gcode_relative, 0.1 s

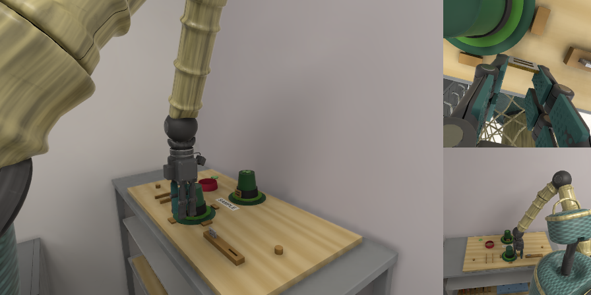R 562 -106 85, -4 1 -100, -48 -88 1, 31. Base. Camera 15 -531 411, 86 47 -22, 47 -88 -3

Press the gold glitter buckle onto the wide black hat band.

G91 G1 X6.9 Y16.8 Z-2.6 A0.2 B0.3 C0.2 S27.2
